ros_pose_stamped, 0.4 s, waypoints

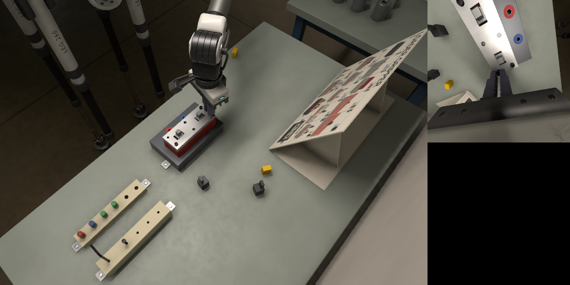R 652 -22 114, 0 0 -100, -97 23 0, 8. Base. Camera 1019 -390 823, -35 36 -87, 74 67 -2
pose: {position: {x: 0.6522, y: -0.0221, z: 0.1144}, orientation: {x: 0.622, y: -0.783, z: -0.002, w: 0.001}}
gripper: {position: 0.0075}
base: {forward: 0.0000, left: 0.0000, turn_left: 0.000}

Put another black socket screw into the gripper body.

pose: {position: {x: 0.6521, y: -0.0226, z: 0.1036}, orientation: {x: 0.622, y: -0.783, z: -0.001, w: 0.002}}
gripper: {position: 0.0000}
base: {forward: 0.0000, left: -0.0001, turn_left: 0.000}
